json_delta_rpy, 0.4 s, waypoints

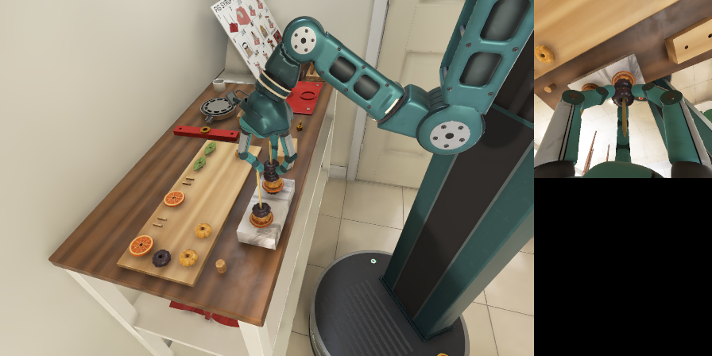R 338 -152 956, 0 0 -100, -100 2 0, 30, tips 0 -22 152, 20 12 152, -21 12 152. Base. Camera 478 296 1356, -20 -70 -69, -94 34 -7

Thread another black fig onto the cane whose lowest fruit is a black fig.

{"arm": {"position": {"x": 0.5, "y": 0.1, "z": -10.3}, "rotation": {"roll": -0.1, "pitch": -0.2, "yaw": 0.0}, "grip": 0.10, "thumb": {"thumb_x": 0.0, "thumb_y": 6.3, "thumb_z": -2.7}, "index": {"index_x": -7.0, "index_y": -4.2, "index_z": -3.1}, "middle": {"middle_x": 7.2, "middle_y": -3.8, "middle_z": -2.8}}, "base": {"forward": -0.2, "left": 0.0, "turn_left": 0.0}}
